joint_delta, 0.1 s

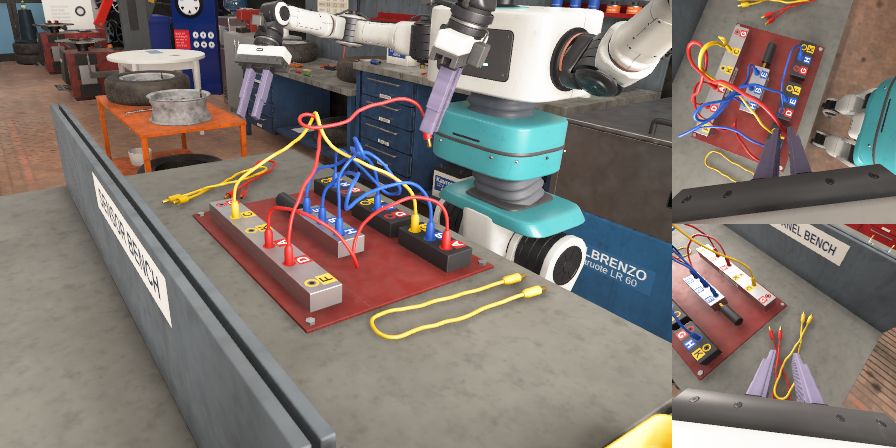R joints 91 89 -81 109 102 -67 -15, 478 -384 1052, 46 32 -83, 57 -82 0, 30. L joints 131 49 -103 127 118 -74 13, 345 113 1110, 14 -25 -96, -89 -45 -1, 13. Torso joints 385. Base. Camera 1004 834 1342, -49 -77 -41, -84 54 1

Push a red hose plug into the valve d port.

R500500500500499501500500 L434522450576342634604487 B500500500
